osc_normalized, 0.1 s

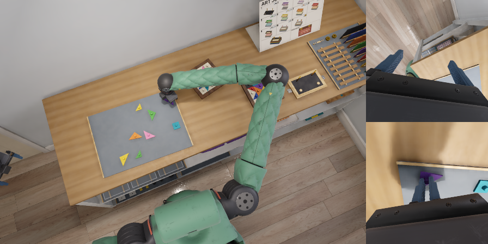R 698 -146 831, 0 0 -100, -97 -26 0, 11. L 559 631 1044, 0 0 -100, 74 -67 0, 110. Camera 102 7 2222, 30 -12 -95, -38 -92 -1

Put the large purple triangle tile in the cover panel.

[0.011, -0.038, 0.042, 0.000, 0.000, -0.097, 1.00, 0.000, 0.000, 0.000, 0.000, 0.000, 0.000, -1.00]
